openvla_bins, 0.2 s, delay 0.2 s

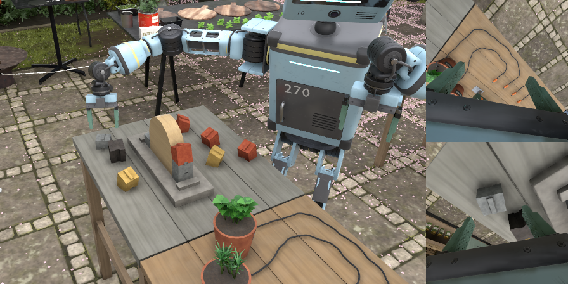R -424 -65 1607, 1 96 27, 99 -4 10, 86. L 397 -30 1078, -4 84 55, 89 27 -36, 110. Base. Camera 1771, 3 -84 -55

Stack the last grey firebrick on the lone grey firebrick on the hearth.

128 128 128 128 128 128 199 128 128 128 128 128 128 255 128 128 128
